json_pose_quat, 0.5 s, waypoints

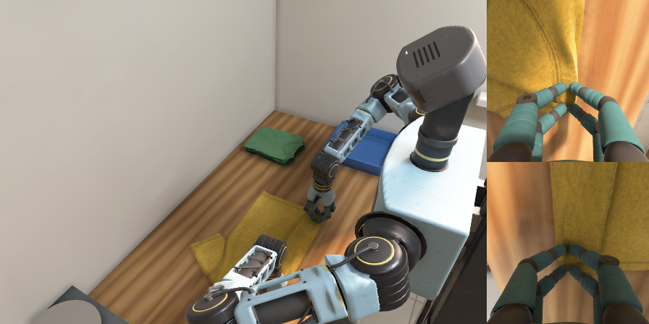R 317 -221 24, 0 0 -100, 100 -1 0, 3, tips 18 -10 131, 19 10 131, -19 10 131, -19 -10 131. L 317 141 24, 0 0 -100, -100 0 0, 2, tips 19 9 131, 19 -9 131, -19 -9 131, -19 9 131. Base. Camera 57 647 987, 42 -65 -63, -86 -51 -4
{"right": {"position": [0.317, -0.221, 0.024], "rotation": [0.001, -0.709, -0.705, 0.000], "gripper": 0.003, "thumb": [0.018, -0.010, 0.131], "index": [0.019, 0.010, 0.131], "middle": [-0.019, 0.010, 0.131], "ring": [-0.019, -0.010, 0.131]}, "left": {"position": [0.317, 0.141, 0.024], "rotation": [0.001, -0.708, 0.706, 0.000], "gripper": 0.002, "thumb": [0.019, 0.009, 0.131], "index": [0.019, -0.009, 0.131], "middle": [-0.019, -0.009, 0.131], "ring": [-0.019, 0.009, 0.131]}, "base": [0.000, 0.000, 0.000]}

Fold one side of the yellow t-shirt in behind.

{"right": {"position": [0.317, -0.220, 0.021], "thumb": [0.018, -0.009, 0.131], "index": [0.019, 0.009, 0.131], "middle": [-0.019, 0.009, 0.131], "ring": [-0.019, -0.009, 0.131]}, "left": {"position": [0.316, 0.141, 0.020], "ring": [-0.019, 0.010, 0.131]}}
